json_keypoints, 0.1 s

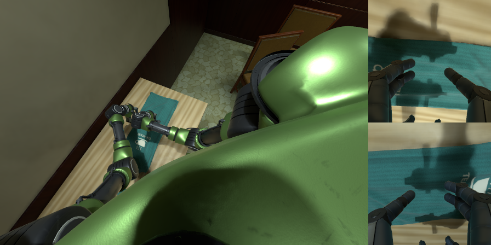R 482 -3 115, 1 0 -100, -62 78 0, 50, tips 0 -34 145, 12 33 146, -12 33 146. L 600 93 113, 0 -1 -100, 62 -78 1, 50, tips 0 34 145, 12 -33 146, -12 -33 146. Base. Camera 82 -29 975, 31 -19 -93, -52 -85 0
{"right": {"points": [481.0, -3.0, 234.5, 503.7, -30.1, 114.6, 460.3, 24.4, 114.4], "thumb": [0.0, -33.9, 145.3], "index": [11.5, 33.0, 146.5], "middle": [-11.5, 32.6, 146.4]}, "left": {"points": [599.9, 93.9, 233.4, 622.3, 65.8, 113.7, 578.7, 120.5, 113.1], "thumb": [0.0, 34.3, 145.3], "index": [11.5, -32.9, 146.4], "middle": [-11.5, -32.8, 146.5]}, "base": [0.0, 0.0, 0.000]}

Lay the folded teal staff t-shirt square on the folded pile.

{"right": {"points": [479.4, -2.2, 227.8, 502.3, -29.6, 108.0, 458.4, 25.5, 107.7], "thumb": [0.0, -34.6, 145.3], "index": [11.5, 33.4, 146.5], "middle": [-11.5, 32.9, 146.4]}, "left": {"points": [598.1, 94.4, 227.1, 620.6, 65.9, 107.4, 576.6, 121.1, 106.7], "thumb": [0.0, 34.5, 145.3], "index": [11.5, -33.2, 146.4], "middle": [-11.5, -33.1, 146.5]}}
